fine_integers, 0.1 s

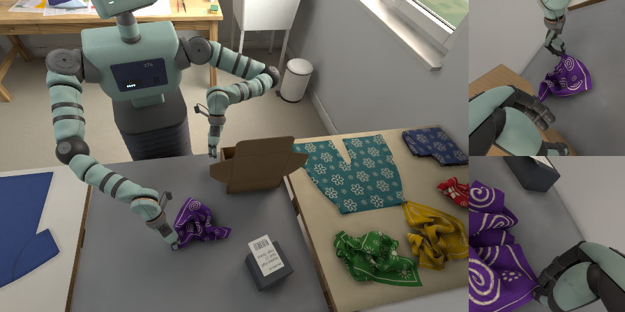R 658 -34 817, 0 0 -100, 93 36 0, 0, tips 13 34 103, 17 46 104, 4 47 104. L 410 188 942, 0 0 -100, -94 35 0, 28, tips 13 -19 105, 18 -59 105, 3 -59 105. Base. Camera 968 16 1704, -54 26 -80, 35 93 6
65810,-3436,81749,17768,25900,-5,0,1307,3382,10276,1701,4560,10408,358,4684,10391,40962,18819,94184,-17892,25794,24,2759,1284,-1908,10466,1793,-5931,10528,321,-5923,10514,0,0,0

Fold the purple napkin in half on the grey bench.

66235,-5031,82068,18330,25510,-27,0,1359,3818,10127,1685,4264,10282,359,4605,10360,40953,18811,94182,-17891,25792,22,2769,1293,-1882,10468,1791,-5937,10526,329,-5869,10467,-2,8,1
